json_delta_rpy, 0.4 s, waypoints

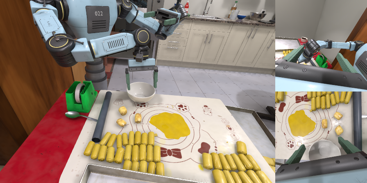R 517 -41 131, 28 -11 -95, -57 -81 -7, 110. L 416 115 388, 5 -100 -7, -99 -6 11, 110. Camera 885 -445 472, -58 59 -56, 68 73 7

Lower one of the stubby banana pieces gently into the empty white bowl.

{"right": {"position": {"x": 9.8, "y": -19.4, "z": 1.5}, "rotation": {"roll": -6.9, "pitch": -3.3, "yaw": -7.4}}, "left": {"position": {"x": 0.0, "y": -0.1, "z": -0.1}}}
